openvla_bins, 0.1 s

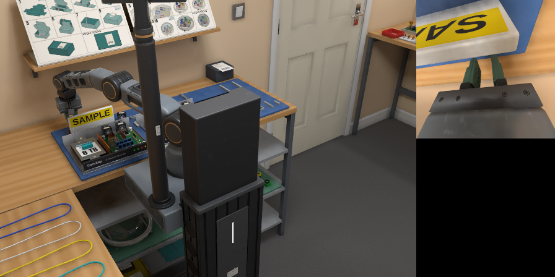R -609 -95 1867, -5 78 62, -84 30 -45, 24. Base. Camera 1810, -2 -85 -52

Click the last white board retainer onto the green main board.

128 129 128 128 128 127 66 128 128 128
